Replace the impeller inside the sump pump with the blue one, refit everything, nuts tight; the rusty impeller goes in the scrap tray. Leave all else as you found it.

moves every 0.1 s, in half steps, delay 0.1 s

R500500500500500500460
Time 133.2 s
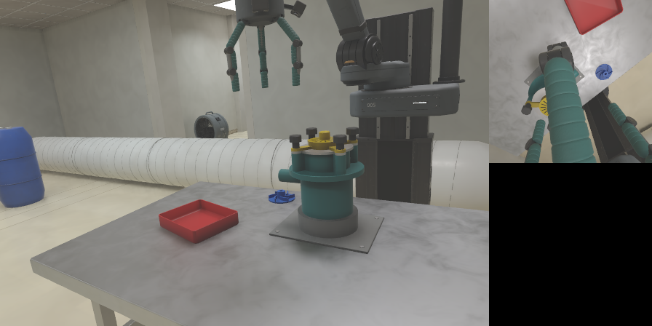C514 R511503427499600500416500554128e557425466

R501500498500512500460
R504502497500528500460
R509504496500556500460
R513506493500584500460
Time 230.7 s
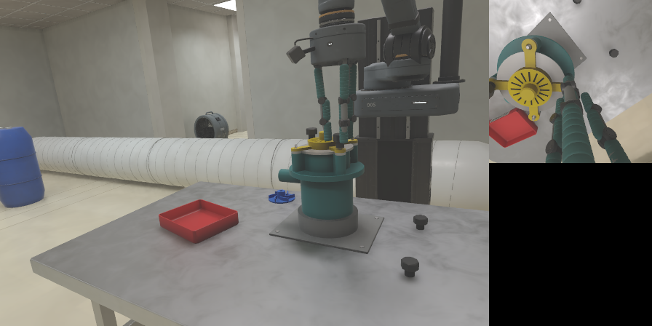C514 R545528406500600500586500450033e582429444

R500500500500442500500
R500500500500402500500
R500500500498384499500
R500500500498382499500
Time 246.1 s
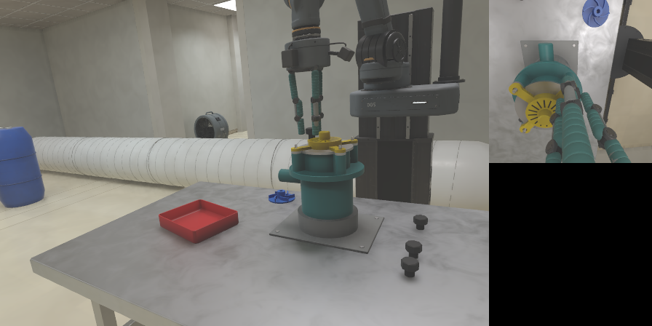C514 R538529439501600500493500600033e576419466

R501500498502618501500
R502500501502618501500
R499500502502618501500
R500500500501618503500
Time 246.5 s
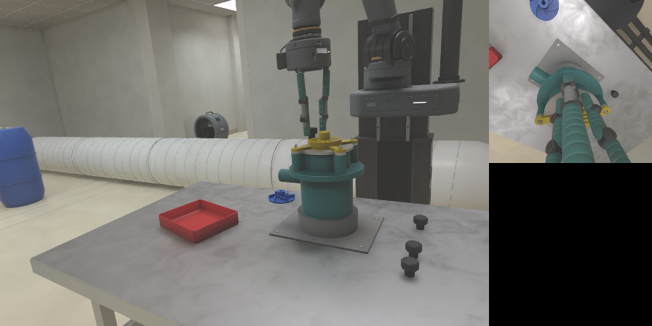C514 R538529439500600500573500568033e578420464

R500500500502618501500
R500500500500618500500
R500500500500618500500
R500500500502610501500
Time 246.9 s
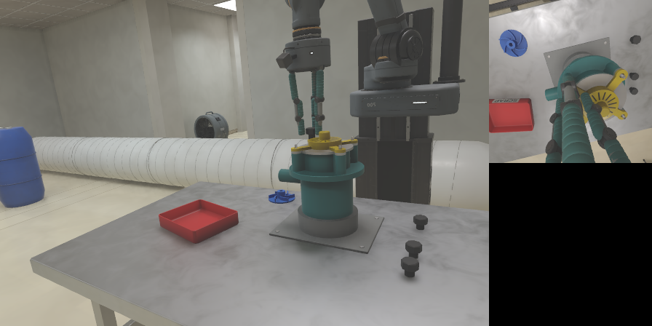C514 R538529439500600500599500484033e579421462

R500500500502594501500
R501500498502556501500
hold
R500500500500502500500
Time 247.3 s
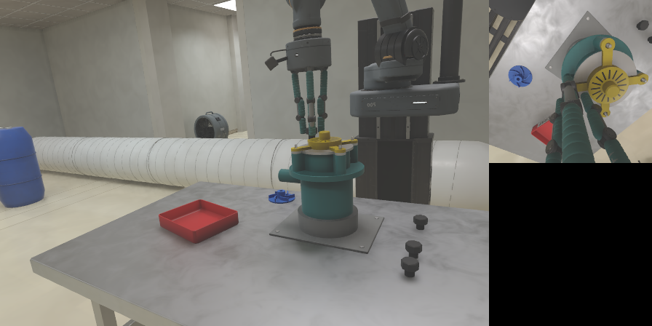C514 R538529439500600500575500434033e581422461

hold
R499500502500498500483
R500500500500492500500
R500500500500480500500
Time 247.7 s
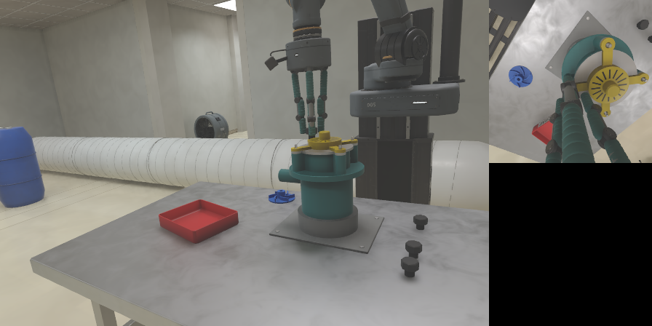C514 R538529439500600500576500435032e581422462

R501500498500442500500
R504500497498402499500
R504500497498384499500
R503500499498380499500
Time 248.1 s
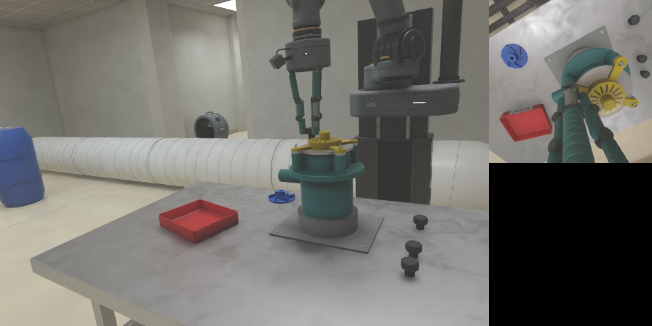C514 R537529439500600500598500482026e580421462

R503500499498380499500
R501500498498382499500
R501500498498382499500
R501500498499382497500
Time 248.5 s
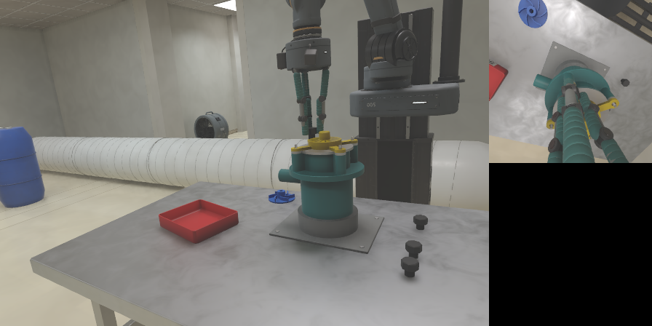C514 R538529439499600500575500566025e579420463

R501500498499382497500
R501500498498382499500
R501500498498382499500
R501500498498380499500
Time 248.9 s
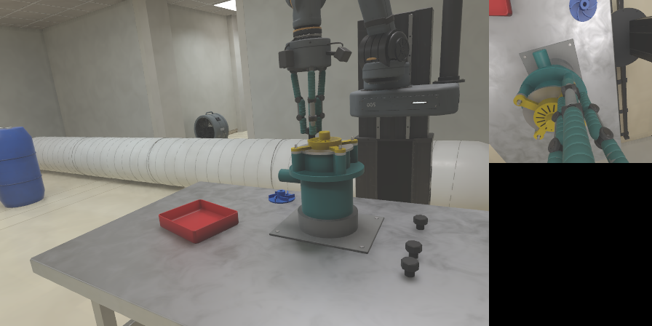C514 R538529439499600500496500600025e577419465

R501500498499382497500
R501500498499382497500
R501500498498380499500
R501500498498382499500
